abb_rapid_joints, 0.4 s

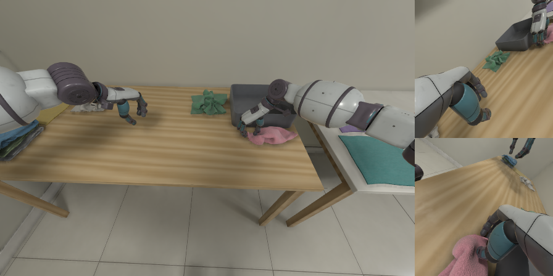R joints 98 46 -85 81 105 -63 -63, 764 -221 805, 1 -13 -99, 0 99 -13, 29, tips 22 33 153, 30 83 154, 6 80 155. L joints 120 70 -102 117 64 -45 32, 706 291 965, 9 1 -100, -90 42 -8, 31, tips 22 -33 153, 30 -84 154, 6 -84 154. Torso joints 443. Base. Head 0 49. Camera 212 0 1395, 66 0 -75, 0 -100 0
T_ROB_R: MoveAbsJ [98.0,45.7,-85.4,80.7,104.6,-63.5,-63.5], vmax, fine, tool0;
T_ROB_R: g_MoveTo 28.5;
T_ROB_R: Set_thumb [21.7,32.7,153.3];
T_ROB_R: Set_index [29.9,83.0,154.5];
T_ROB_R: Set_middle [5.7,80.4,154.7];
T_ROB_L: MoveAbsJ [119.9,70.2,-102.1,116.7,63.9,-44.9,31.9], vmax, fine, tool0;
T_ROB_L: g_MoveTo 30.6;
T_ROB_L: Set_thumb [21.5,-32.7,153.1];
T_ROB_L: Set_index [29.9,-83.7,154.1];
T_ROB_L: Set_middle [5.6,-83.5,154.1];
Set_torso [442.7];
Set_base [0.0,0.0,0.0];
Set_head [-0.1,48.7];

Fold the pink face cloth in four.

T_ROB_R: MoveAbsJ [97.7,46.0,-85.2,80.5,104.8,-63.6,-64.0], vmax, fine, tool0;
T_ROB_R: g_MoveTo 14.2;
T_ROB_R: Set_thumb [21.7,39.9,153.4];
T_ROB_R: Set_index [29.9,75.5,154.5];
T_ROB_R: Set_middle [5.7,70.8,154.8];
T_ROB_L: g_MoveTo 31.0;
T_ROB_L: Set_thumb [21.6,-32.2,152.8];
T_ROB_L: Set_index [30.2,-84.6,153.8];
T_ROB_L: Set_middle [5.9,-83.5,154.3];
